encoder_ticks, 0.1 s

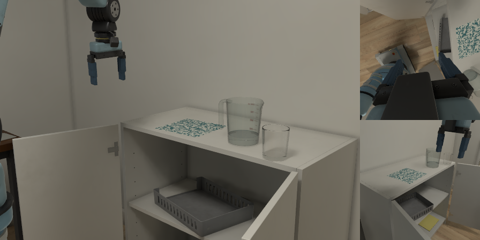R joints 65 20 -1 105 3 50 -60, 415 -563 1015, 7 -7 -100, -14 -99 6, 94. Camera -685 247 1205, 67 -70 -24, -72 -69 -1
2790,2274,2032,3239,2083,2621,1363,94

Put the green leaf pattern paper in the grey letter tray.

2805,2282,2020,3251,2119,2547,1398,94
